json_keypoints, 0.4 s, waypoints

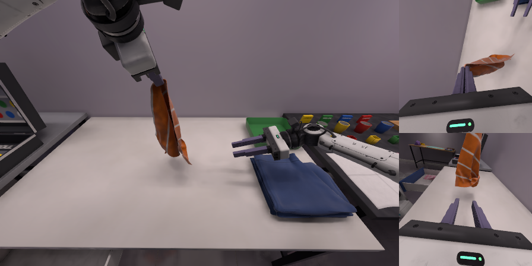R 517 -144 988, 8 93 -36, 100 -9 -1, 40. L 531 115 1253, 69 0 -72, -68 -36 -64, 2. Base. Head 0 40. Camera 155 0 1376, 77 0 -64, 0 -100 0
{"right": {"points": [507.7, -255.1, 1031.4, 487.3, -141.2, 987.8, 547.0, -146.4, 987.5]}, "left": {"points": [448.4, 115.4, 1339.4, 524.1, 111.1, 1245.8, 538.6, 118.9, 1259.6]}, "base": [0.0, 0.0, 0.000], "head": [0.000, 0.698]}

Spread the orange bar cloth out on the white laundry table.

{"right": {"points": [509.8, -254.7, 1030.1, 493.5, -140.2, 986.4, 553.0, -147.3, 986.4]}, "left": {"points": [455.0, 115.0, 1340.3, 532.3, 109.3, 1248.2, 544.7, 119.4, 1260.2]}, "base": [-0.2, 0.1, 0.000], "head": [0.003, 0.698]}
